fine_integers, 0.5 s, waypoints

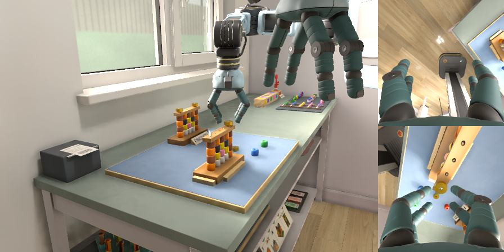R 402 -219 149, -3 -8 -100, 94 -35 0, 35, tips 18 -25 131, 19 26 131, -19 25 131, -19 -25 131. L 446 185 289, 0 0 -100, 0 -100 0, 112, tips 19 66 131, 19 -66 131, -19 -66 131, -19 66 131. Base. Camera 684 526 337, -21 -94 -26, -97 23 -4
40163,-21857,14932,25374,17675,-1132,3470,1804,-2532,13062,1857,2558,13099,-1857,2530,13068,-1857,-2537,13072,44599,18506,28863,31415,5,-32,11170,1856,6610,13104,1857,-6606,13105,-1857,-6606,13105,-1857,6614,13101,0,0,0

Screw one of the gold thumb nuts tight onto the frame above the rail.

41996,-21540,14436,12848,27803,-572,2199,1904,-1882,13062,1857,2058,13099,-1857,1881,13068,-1857,-1887,13072,44599,18490,28891,31415,2,-15,11170,1856,6610,13104,1857,-6606,13105,-1857,-6606,13105,-1857,6614,13101,0,1,1
